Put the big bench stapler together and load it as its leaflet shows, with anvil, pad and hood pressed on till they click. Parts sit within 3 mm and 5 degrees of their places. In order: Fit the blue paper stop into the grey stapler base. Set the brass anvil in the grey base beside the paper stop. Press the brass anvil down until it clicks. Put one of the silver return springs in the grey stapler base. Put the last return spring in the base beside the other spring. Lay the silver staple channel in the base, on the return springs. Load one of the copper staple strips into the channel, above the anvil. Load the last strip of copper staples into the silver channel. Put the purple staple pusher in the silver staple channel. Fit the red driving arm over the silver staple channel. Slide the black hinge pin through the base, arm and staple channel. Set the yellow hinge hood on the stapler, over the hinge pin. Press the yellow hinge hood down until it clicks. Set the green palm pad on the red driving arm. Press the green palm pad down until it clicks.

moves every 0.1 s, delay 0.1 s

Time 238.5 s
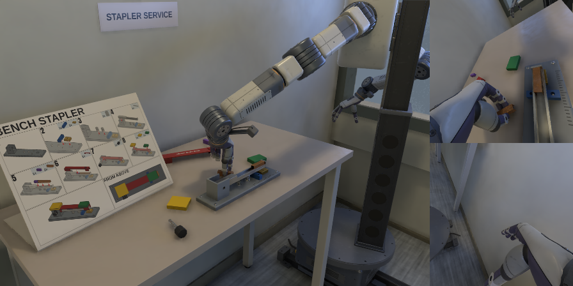C523 R676658714500600500402500518096t515488623i521606624m504606625r487607622l472604602e729572647 L507631509500600500482500402010t515469625i524445626m507443625r490460566l479461560e563544514

Ll501500497
L500497500t501489497i498507498r500500497
L500492500r500500497l501499497
L500487499500497500500
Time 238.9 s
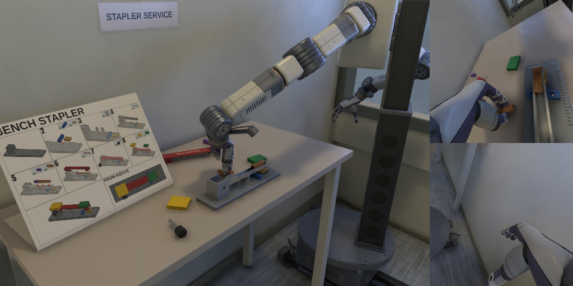C523 R676658714500600500402500518096t515488623i521606624m504606625r487607622l472604602e729572647 L507630509500600500482500402009t515467624i524445626m507442625r490460562l479461556e563544514

L501484499501491500500t502490497r500500497l500500498
L504482496501483500500r500500497l500500498
L508480493501478500500
L512479489501475501500
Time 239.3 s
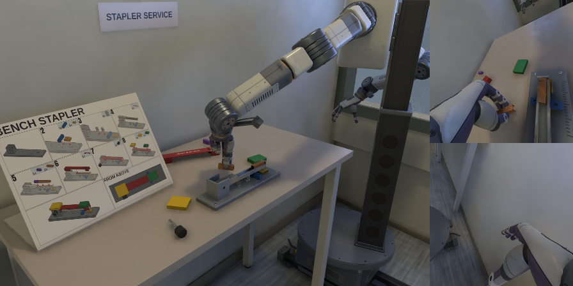C523 R676658714500600500402500518096t515488623i521606624m504606625r487607622l472604602e729572647 L508623508500600500498500400009t515467624i524445626m507442625r490460559l479460553e568537508

L514479486501473501500r500499498l500499499
L515481484501471500500
L516482484501471500500
L517485483501472500500r499499499l500499499e533472486
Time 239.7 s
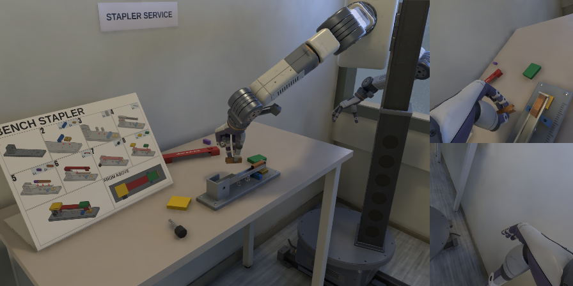C523 R676658714500600500402500518096t515488623i521606624m504606625r487607622l472604602e729572647 L514615502499600501537501407009t515467624i524445626m507442625r491459557l479459552e581523498

L518488482501473500500
L516494484501475500500
L513502487501479500500m499505498r500498499
L508508492501484500500
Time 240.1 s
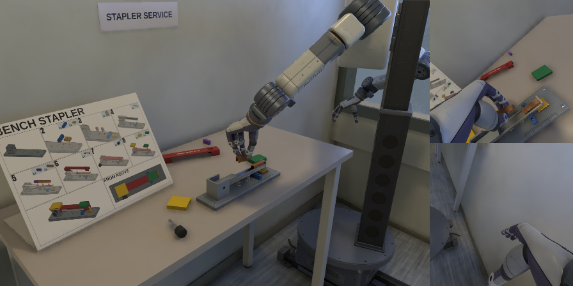C523 R677658714500600500402500518096t515488623i521606624m504606625r487607622l472604602e729572647 L521611495499600502568502427009t515467624i524445626m507442625r490458556l478458551e593513493

L503510496500491500500
L500509500500496500500
L500507501500498500500
L500504500
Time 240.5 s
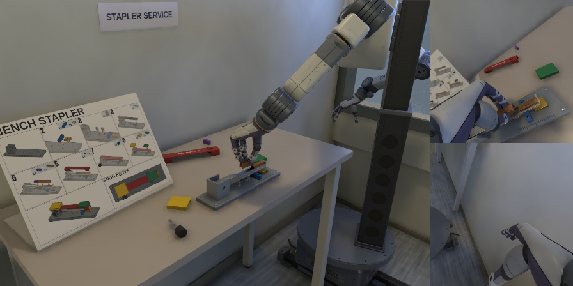C523 R676658714500600500402500518096t515488623i521606624m504606625r487607622l472604602e729572647 L522615494499600502577503436009t515468624i524445626m506443625r490457556l478458551e595512493

hold
hold
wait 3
L500501500500500499500
L500504500501499498500
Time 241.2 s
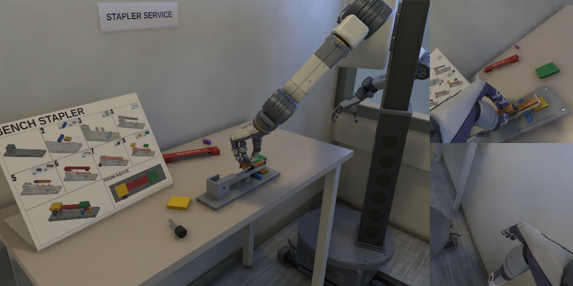C523 R676658714500600500402500518096t515488623i521606624m504606625r487607622l472604602e729572647 L522616494499600502577502436009t515468624i524445626m506443625r490457556l478458551e595512493

L499506500501498497500
L500507500
L500506500
L500506500
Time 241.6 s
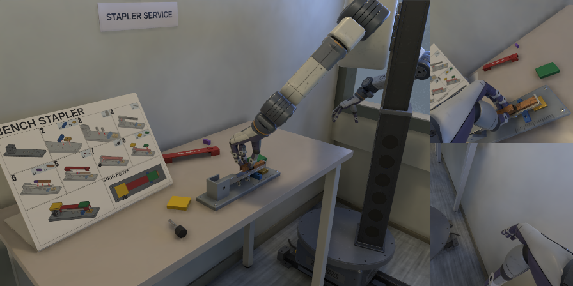C523 R676658714500600500402500518096t515488623i521606624m504606625r487607622l472604602e729572647 L522618494502600503578501438009t515468624i524445626m506443625r490457556l478458551e593513493

L500505500
L500504500
hold
L501502501
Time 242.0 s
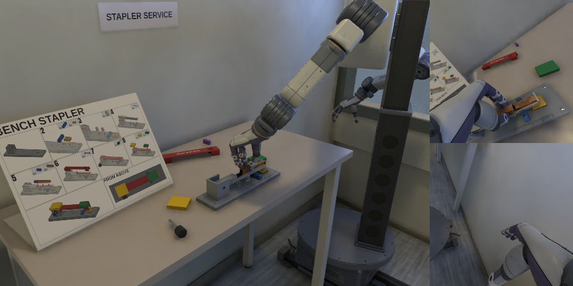C523 R676658714500600500402500518096t515488623i521606624m504606625r487607622l472604602e729572647 L522620494502600503578501438009t515468624i524445626m506443625r490457556l478458551e592515493

L502503502
hold
L500502501
hold
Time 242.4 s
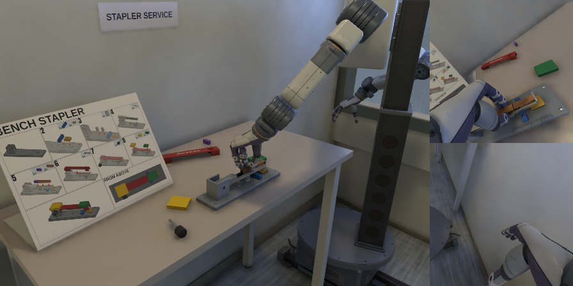C523 R676658714500600500402500518096t515488623i521606624m504606625r487607622l472604602e729572647 L522621494501600503578501438009t515468624i524445626m506443625r490457556l478458551e592515493

hold
hold
hold
Li499506498m500503499
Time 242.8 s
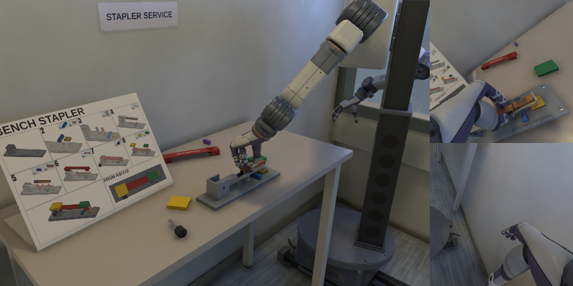C523 R676658714500600500402500518096t515488623i521606624m504606625r487607622l472604602e729572647 L522621494501600503578501438009t515468624i524445626m506443625r490457556l478458551e592515493

hold
hold
hold
L500500500t502490498m500502499
Lt501496499i499502499m500501500
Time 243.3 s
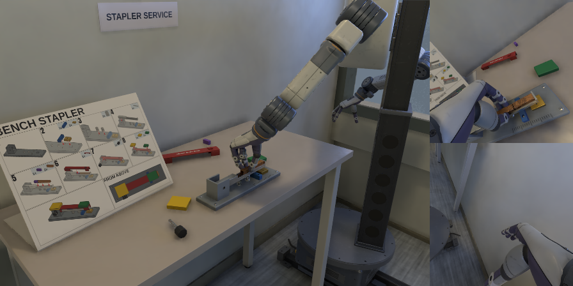C523 R676658714500600500402500518096t515488623i521606624m504606625r487607622l472604602e729572647 L522621494501600503578501438009t515468625i525445626m506443625r490457556l478458551e592515493

L500499500t500501500i500499500m500499500
L500498500t500503500i500497500m500497500
L500493500t500504500i500496500m500495500
L500488501500501500500t500512499i499483499m500488500r500501502l500501501
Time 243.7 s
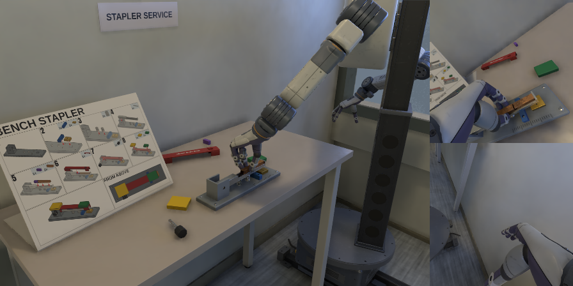C523 R676658714500600500402500518096t515488623i521606624m504606625r487607622l472604602e729572647 L522620495502600503578501438013t515470625i525443626m507441625r490457556l478458551e592515493

L498482506500507501500i499483499m500486500r500502506l501502505
L494478515501513501500t500506500r500501504l500501504
L488481529501519501500r500503504l500501503
L484487540501523501500i500499500r500502504l500500502
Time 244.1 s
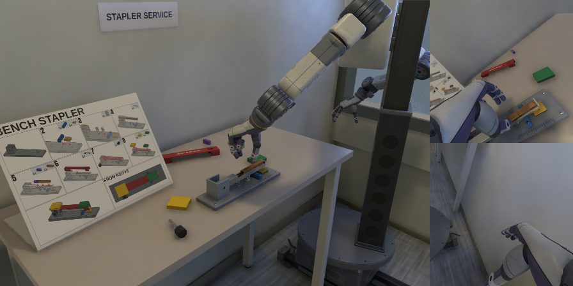C523 R677658714500600500402500518096t515488623i521606624m504606625r487607622l472604602e729572647 L521612499501600504570502428039t515481624i524426625m507427625r490459560l478460555e594512493

L481494548501527502500
L481498550501528502500l501500502
L480500551501528502500r500500502
L480500551501528502500r500499502l500500502
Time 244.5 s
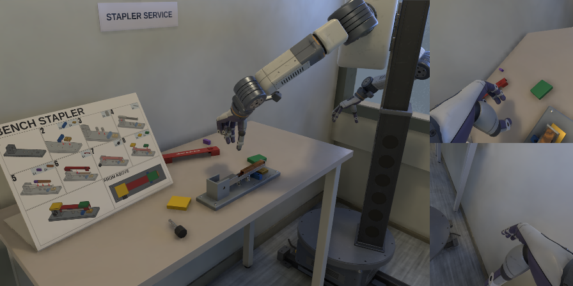C523 R676658714500600500402500518096t515488623i521606624m504606625r487607622l472604602e729572647 L513610518500600504538504408039t515480625i524426625m507426625r490461564l479460557e587516495

L480500552500528503500
L480501553500528503500
L480501552500528503500l501501501
L480501552500528503500e464523528
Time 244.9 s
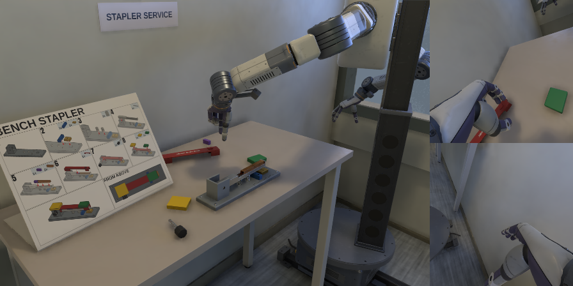C523 R676658714500600500402500518096t515488623i521606624m504606625r487607622l472604602e729572647 L505610540498600505499505400039t515480625i524426625m507426625r490460566l478460559e576527501

L480501552499528503500
L480501552499528503500
L482505550499527503500
L483508547499525503500
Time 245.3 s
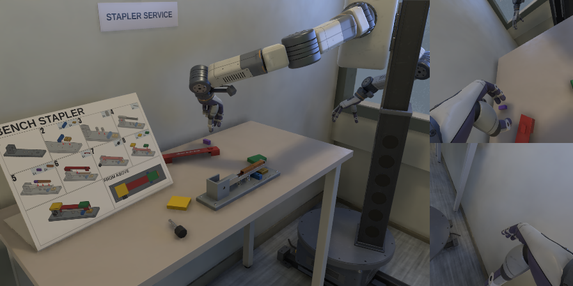C523 R676658714500600500402500518096t515488623i521606624m504606625r487607622l472604602e729572647 L497611561496600506459504409039t515480625i524426625m507426625r490460566l479461560e560537514

L486513538499522503500
L489517529499519503500
L494519516500513502500
L498516506500506501500
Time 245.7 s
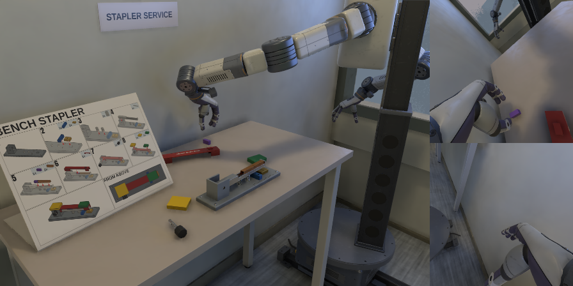C523 R676658714500600500402500518096t515488623i521606624m504606625r487607622l472604602e729572647 L491617576494600506434500425039t515480625i524426625m507426625r490460566l479461560e548543532

L500511499
L500506499
L500503500500500500500
hold
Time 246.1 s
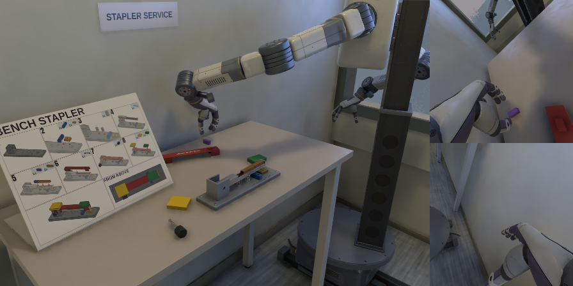C523 R676658714500600500402500518096t515488623i521606624m504606625r487607622l472604602e729572647 L491621576494600506432500427039t515480625i524426625m507426625r490460566l479461560e547545536

hold
hold
L500504499t500494500i500505500m500504500
L500508499
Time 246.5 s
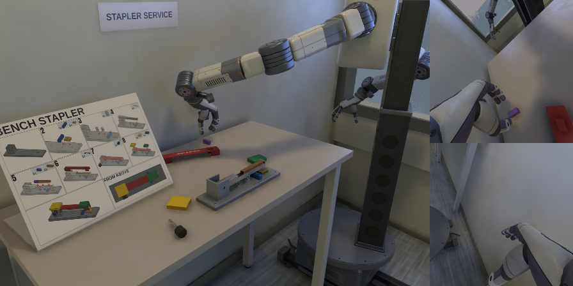C523 R676658714500600500402500518096t515488623i521606624m504606625r487607622l472604602e729572647 L491621576494600506432500427039t515480625i524426625m507426625r490460566l479461560e546546536

L499514500t500494500i500505500m500504500
L499517500t500495500i500505500m500504500
L500517500t500495500i500505500m500504500
L500515500t500495500i500505500m500504500
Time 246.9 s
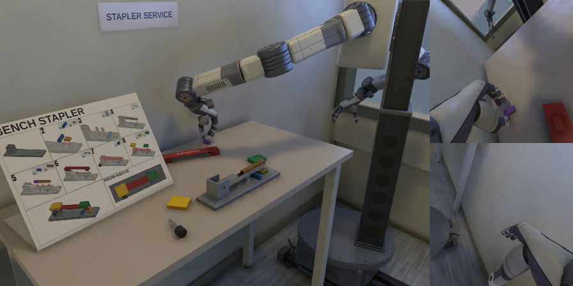C523 R676658714500600500402500518096t515488623i521606624m504606625r487607622l472604602e729572647 L491627576494600506432500427025t515472625i524433625m507432625r490460566l479461560e546548539

L500511500t500495500i500505500m500504500
L500507500t500495500i500505500m500504500
Lt500495500i500505500m500505500
Lt499495500i500505500m500505500
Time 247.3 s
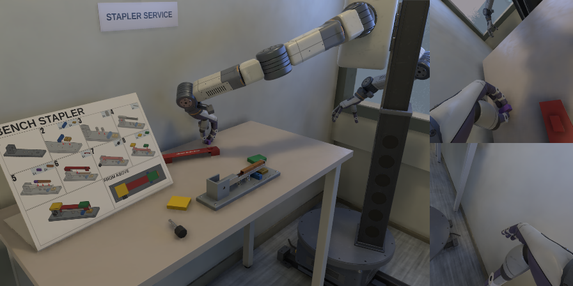C523 R676658714500600500402500518096t515488623i521606624m504606625r487607622l472604602e729572647 L491631576494600506432500427013t516466625i524439625m507437625r490460566l479461560e546551542

Lt499500500i500501500m500505500
Lt500497499i500502499m500501500
Lt501492498i499503499m500501499r500500499l500500499
Lt501488496i499505498m499502498r500500497l500500497
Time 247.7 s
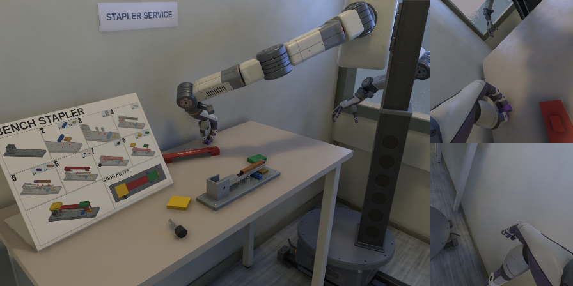C523 R676658714500600500402500518096t515488623i521606624m504606625r487607622l472604602e729572647 L491631576494600506432500427010t515466625i524441625m507440626r490460566l479461560e546551542

Lm499503498l501500497
L500497500m500505498r500500497
L500491500t502491497r500500497l501499497
L501484496500496500500
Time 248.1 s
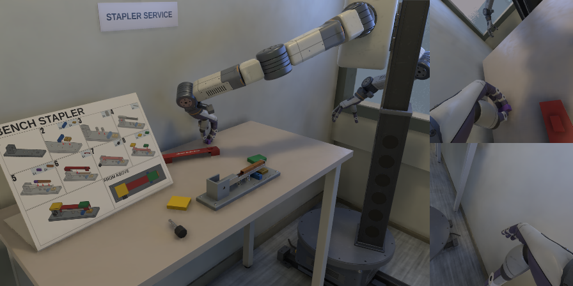C523 R676658714500600500402500518096t515488623i521606624m504606625r487607622l472604602e729572647 L491630576494600506432500427009t515464624i524441625m506439625r490460563l479461556e546551542

L503477489500490500500r500500497l500500498
L507475476500483500500r500500497l500500498
L511478463501479500500
L514482453501476500500
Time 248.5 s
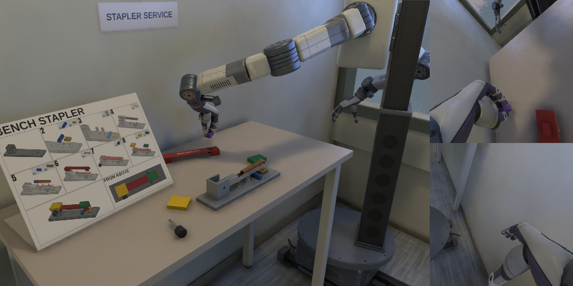C523 R676658714500600500402500518096t515488623i521606624m504606625r487607622l472604602e729572647 L493621569493600505445500417009t515464624i524441625m507440625r491460559l479460553e550545530

L515486447501473500500r499499498l500499499
L516489445501472500500
L516490445501472500500
L516491445501473500500r500499499l500499499
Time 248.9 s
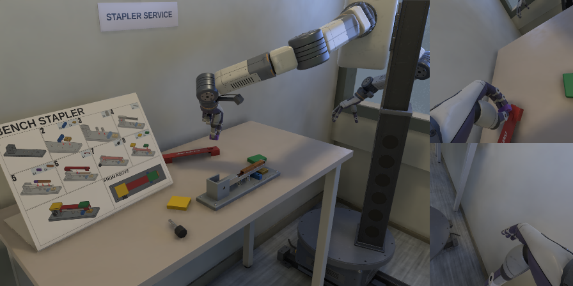C523 R676658714500600500402500518096t515488623i521606624m504606625r487607622l472604602e729572647 L499616548491600502480501402009t515464624i524441625m507440625r490459557l479459552e565536510

L516491444501473500500
L516491443500473500500
L516491444500473500500r500498499
L516491445501473500500
